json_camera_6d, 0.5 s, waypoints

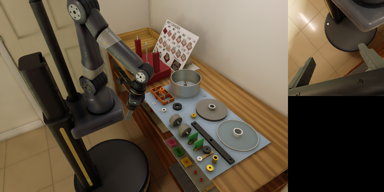R -75 69 929, -34 72 60, 0 -64 77, 90. Base. Camera 841, -7 -76 -65
{"arm": {"position": [-0.075, 0.069, 0.929], "rotation": [-0.942, -0.256, -0.219, -0.005, -0.640, 0.769], "gripper": 0.090}, "base": [0.000, 0.000, 0.000]}

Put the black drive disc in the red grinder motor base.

{"arm": {"position": [0.028, 0.035, 0.994], "rotation": [-0.883, -0.422, -0.204, 0.138, -0.650, 0.747], "gripper": 0.085}, "base": [0.000, 0.000, 0.000]}
